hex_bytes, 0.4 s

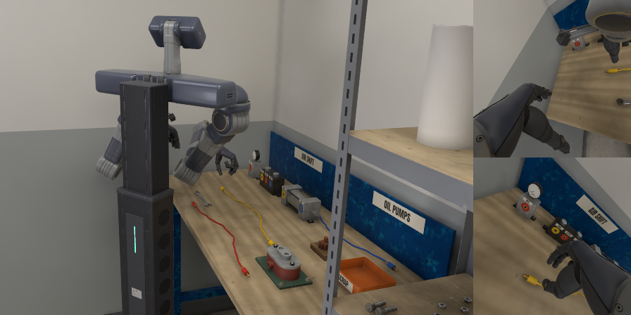R -29 655 2023, 0 100 0, 95 0 31, 31, tips 15 24 124, 24 69 125, 6 70 125, -10 40 66, -21 39 60. L -287 563 2058, 0 100 0, -52 0 -86, 96, tips 15 12 123, 21 -106 124, 4 -106 125, -13 -107 122, -28 -104 102. Base. Camera 745, 1 28 96, 100 -3 0

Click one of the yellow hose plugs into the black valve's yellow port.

8497AEA65800800800B918027D680E80080480C80080E80D800800800800800800800800800800800800000800800800800800800800800800800800800800800800800800800
